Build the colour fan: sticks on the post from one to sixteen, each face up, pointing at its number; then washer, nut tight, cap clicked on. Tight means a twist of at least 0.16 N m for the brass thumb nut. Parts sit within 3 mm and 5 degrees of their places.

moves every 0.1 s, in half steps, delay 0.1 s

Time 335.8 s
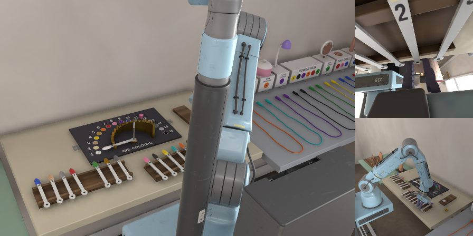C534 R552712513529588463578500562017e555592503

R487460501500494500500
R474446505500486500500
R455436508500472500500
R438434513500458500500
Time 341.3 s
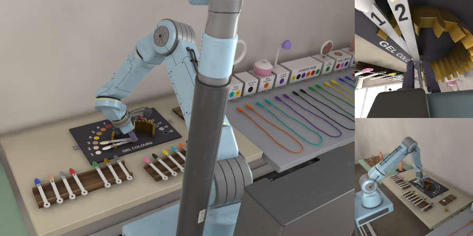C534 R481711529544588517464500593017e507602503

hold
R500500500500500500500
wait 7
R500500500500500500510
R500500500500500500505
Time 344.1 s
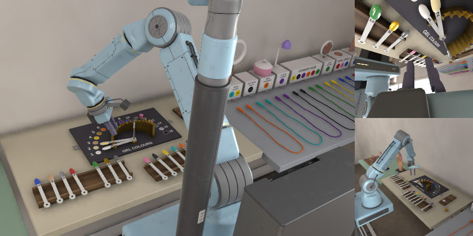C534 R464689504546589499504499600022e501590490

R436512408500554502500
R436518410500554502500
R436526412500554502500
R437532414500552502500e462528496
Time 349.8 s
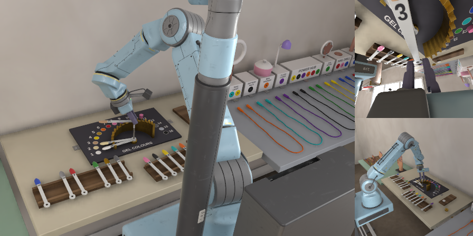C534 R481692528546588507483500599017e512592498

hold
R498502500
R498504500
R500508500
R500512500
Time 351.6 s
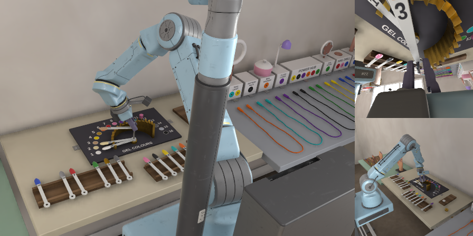C534 R481699529546588507483501599017e510596501

hold
R500506502
R500514502
R500520500
R500524500
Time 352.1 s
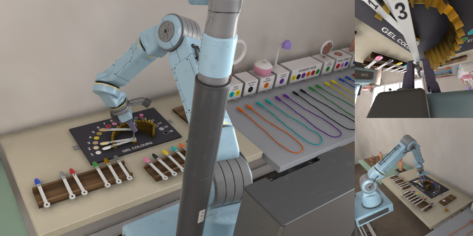C534 R481701529546588507483501599017e510597501

R500530502e497522516
R500530502e497524516
R500528502500500500500e495520511
R500524502
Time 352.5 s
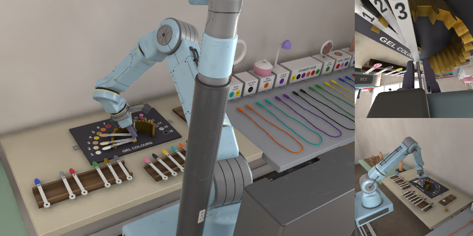C534 R481707529546588507483501599017e509601504

R500518502
R500512502
hold
hold
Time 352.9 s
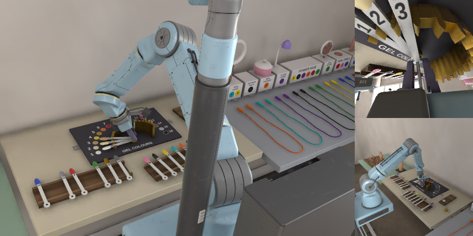C534 R481711529547588507483501599017e508604505

R500502502500500500510
R500502502500500500505
hold
hold
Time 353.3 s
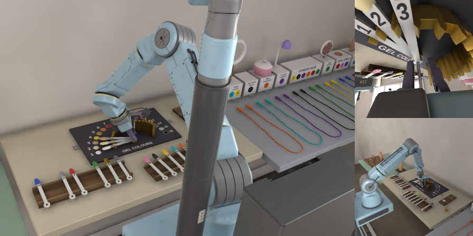C534 R481711528547588507483501599023e508604505

R500498502
R500496500
R500492500
R500482500
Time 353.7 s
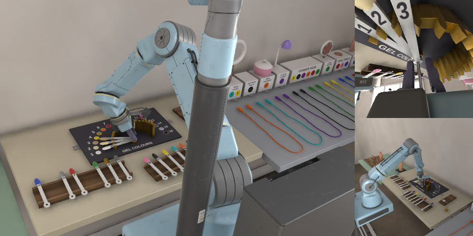C534 R481710528547588507483501599022e508604505

R500472500
R500446498
R505424497
R520418484500508500500
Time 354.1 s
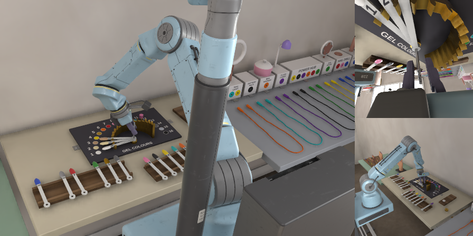C534 R481701528546588507483501599022e509599502

R538428469500518500500e544442467
R551458456502534502500
R562490450502546502500
R563512446500552502500
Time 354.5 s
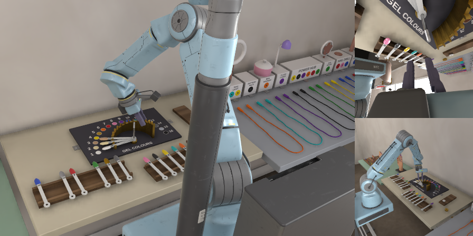C534 R490689521546589500502499600022e518587495

R563520446500554502500
R563526448500554502500
R560530450502552502500
R556534451502550502500e543500508
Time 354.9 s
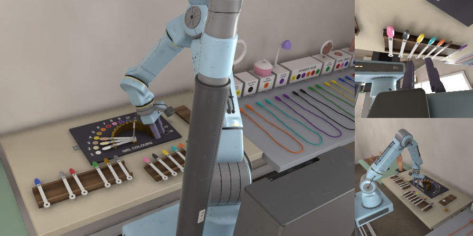C534 R504694509541590482541499591022e527584494

R553536454500550502500e544504512
R546534459500546502500e536506512
R541534464502540502500e530506511
R533534470502528502500e522510511
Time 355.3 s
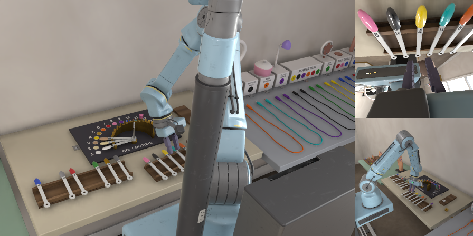C534 R515701499531590470571500571022e535584496

R526532475500518500500e513514513
R516524483500510500500e506512511
R510518492
R505510497
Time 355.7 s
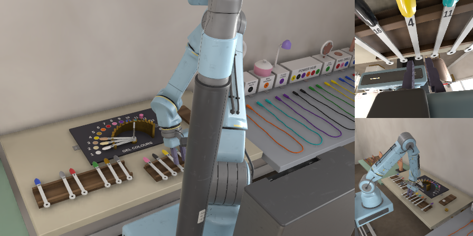C534 R520707495526591467579500561022e539586499

hold
hold
R504502493497500497500
R510506484495502495500
R512510482495502497500
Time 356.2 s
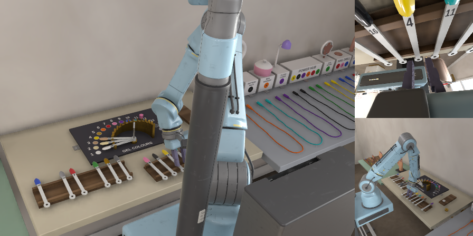C534 R520708494527590466579500561022e538587500

R511512486495502497500
R508514492
R501512496
hold
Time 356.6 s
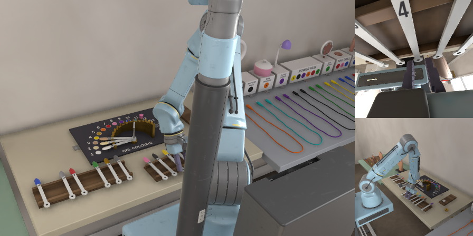C534 R523711491528588462580500560022e538590502

R500502500
R502500500500500500478
hold
R500500500
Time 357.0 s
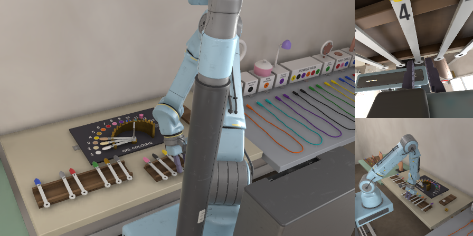C534 R523712491528588462580500560022e537590502

hold
hold
hold
R500490500
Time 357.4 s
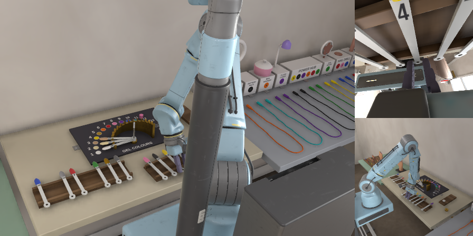C534 R523712491528588462580500560017e537590502

R498476502
R490458508500494500500
R480444518500486500500
R462434535500472500500
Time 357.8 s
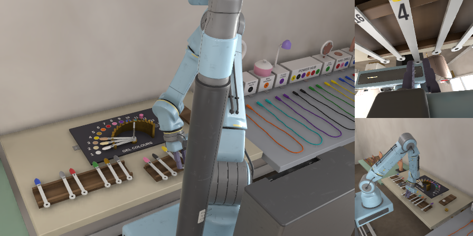C534 R522707492529588463579500561017e538586499

R444430549498458500500
R431436561498450500500
R424448567500448500500e460502495
R416468574500448500500e452520514
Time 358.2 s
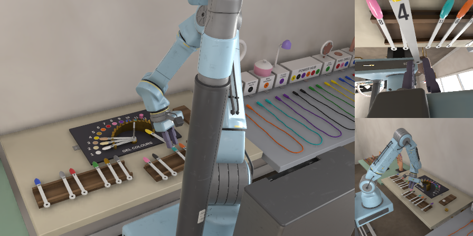C534 R511692502538588472559500581017e533581492

R411488577500448500500e443534524
R416498574500452500500
R424502567500456500500
R436504556500464500500
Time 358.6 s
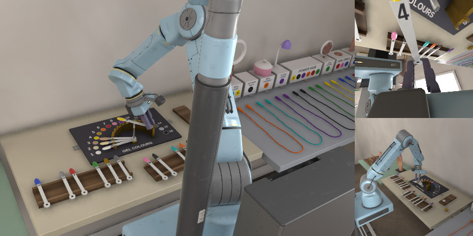C534 R492688518546588488524501597017e522586496

R447506546500474500500
R469510528502486500500
R484512515502494500500
R492514507
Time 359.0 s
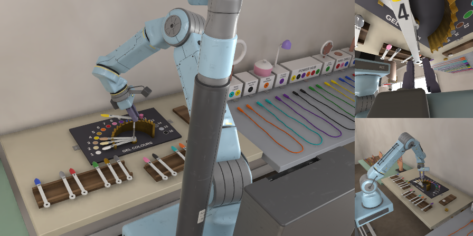C534 R481689527548588497505501600017e513592498

R498516502
R502512500
R502506500
hold
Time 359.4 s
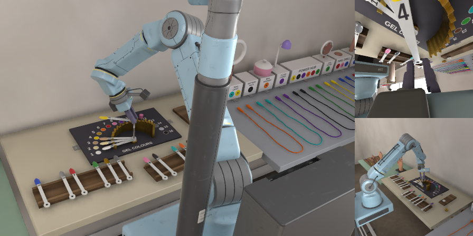C534 R480692528547588498504500600017e512594500

hold
hold
R500504500
R500506500
R500508500
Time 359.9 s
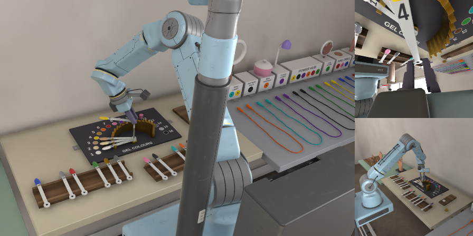C534 R480692528547588498504500600017e512595500

R500512500
R500518500
R500522500
R500520500
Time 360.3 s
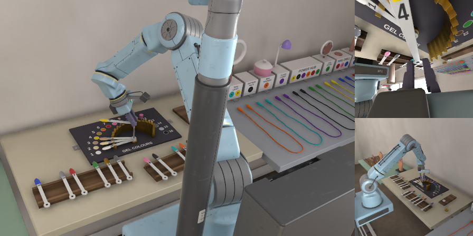C534 R480695528547588498504500600017e511596501

R500518500
R500514500
R498508500
R498504500
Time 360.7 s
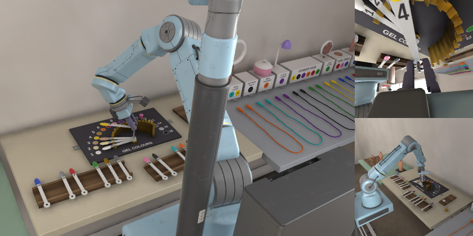C534 R481699528547588498504500600017e510598502

hold
R500500500
hold
R500500500
R500506500e505506507
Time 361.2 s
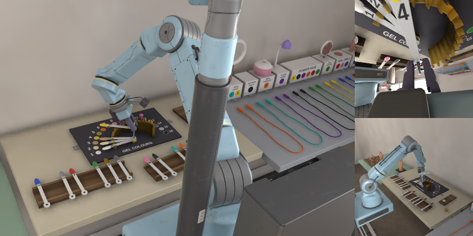C534 R480699528547588498504500600017e510599503

R500512500
R500518500
R500522500
R500526500
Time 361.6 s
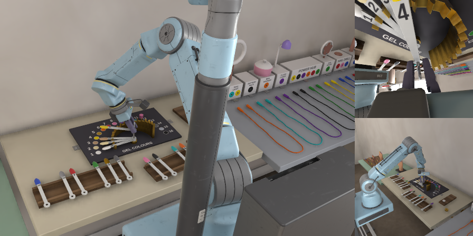C534 R480702528547588498504500600017e510600504

R500528500
R500526500
R500522500
R500516502
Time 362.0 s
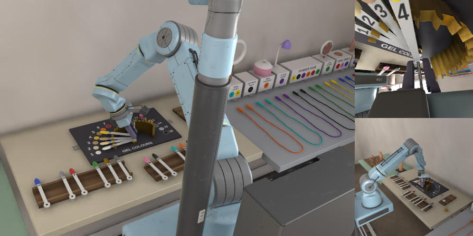C534 R481708528547588498504501600017e509604506

R500510502
hold
hold
hold
R500500500500500500510
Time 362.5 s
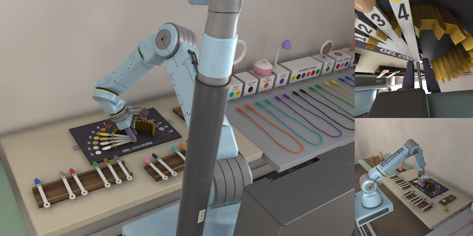C534 R480710528547588498504500600017e508606507

R500500500500500500505
hold
hold
R500498500
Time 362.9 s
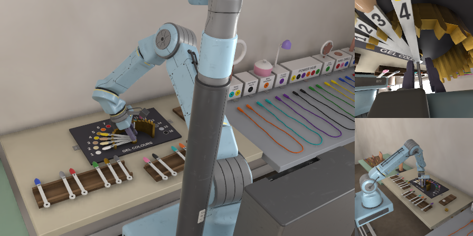C534 R480710528547588498504500600022e508606507

R500496498
R500488498
R500480498
R500462500
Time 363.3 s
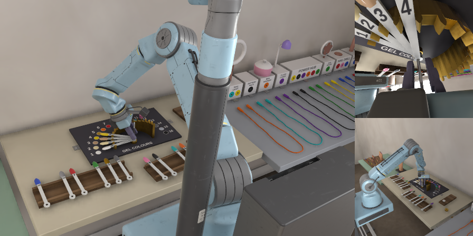C534 R481708528547588498504500600022e509605506

R498438500
R497422487500504500500e519452471
R493420466500510500500
R488440444500524502500
